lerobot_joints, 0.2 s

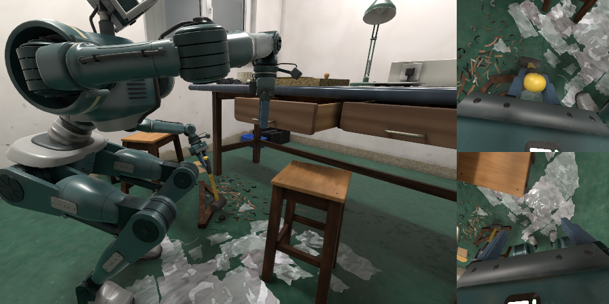R joints 94 10 -80 79 -88 101 -111, 481 6 662, 0 0 -100, 0 -100 0, 110. L joints -47 21 39 110 67 -60 -58, 213 452 340, 48 -19 -86, -40 -92 -2, 33. Torso joints 15. Camera 439 -648 768, -9 95 -31, 100 10 1
{"right_j1.pos": 93.8, "right_j2.pos": 9.9, "right_j3.pos": -80.4, "right_j4.pos": 78.8, "right_j5.pos": -88.3, "right_j6.pos": 100.8, "right_j7.pos": -110.6, "right_grip.pos": 100, "left_j1.pos": -46.7, "left_j2.pos": 21.5, "left_j3.pos": 38.6, "left_j4.pos": 110.1, "left_j5.pos": 66.7, "left_j6.pos": -60.5, "left_j7.pos": -57.7, "left_grip.pos": 30, "t1.pos": 14.6}

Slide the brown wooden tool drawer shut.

{"right_j1.pos": 93.8, "right_j2.pos": 10.0, "right_j3.pos": -80.4, "right_j4.pos": 78.9, "right_j5.pos": -88.3, "right_j6.pos": 100.8, "right_j7.pos": -110.6, "right_grip.pos": 100, "left_j1.pos": -45.5, "left_j2.pos": 19.3, "left_j3.pos": 36.1, "left_j4.pos": 108.7, "left_j5.pos": 64.7, "left_j6.pos": -57.8, "left_j7.pos": -57.8, "left_grip.pos": 0, "t1.pos": 14.8}
